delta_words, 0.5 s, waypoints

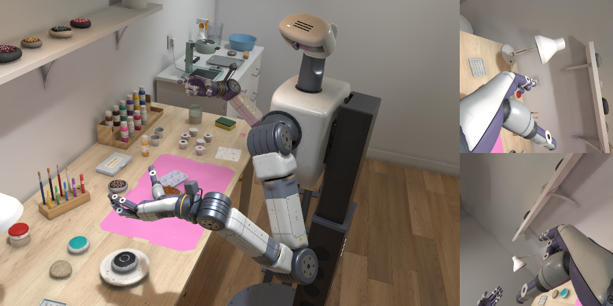R -81 603 1454, -20 -11 -97, -94 -27 22, 72, tips 15 -12 123, 15 106 124, 6 44 74, -10 40 66, -22 39 60. L -192 627 872, -64 -17 75, 73 -42 53, 96, tips 15 12 123, 21 -106 124, 4 -106 125, -13 -107 122, -28 -104 102. Base. Camera 1030, 4 51 86, 100 -8 0

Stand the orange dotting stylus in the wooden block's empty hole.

R left 1 tipaway 0 close 1t500500500i500500500m500500501r500500500l500501501 L left 1 tipaway 0 B504481682
